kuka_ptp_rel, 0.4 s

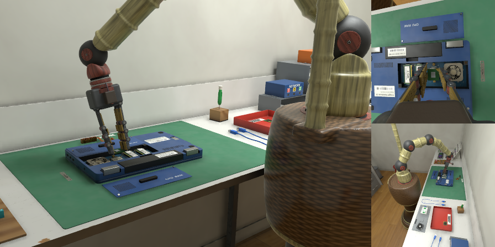R joints -40 37 37 59 5 61 -140, 488 420 66, -26 -11 -96, 4 99 -12, 33. Torso joints 266. Base. Camera -498 965 448, 74 -61 -27, -63 -78 2

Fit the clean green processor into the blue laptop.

PTP_REL {A1 0.00, A2 0.65, A3 0.30, A4 -0.10, A5 0.04, A6 -0.83, A7 -0.09}
GRIP(30.8)
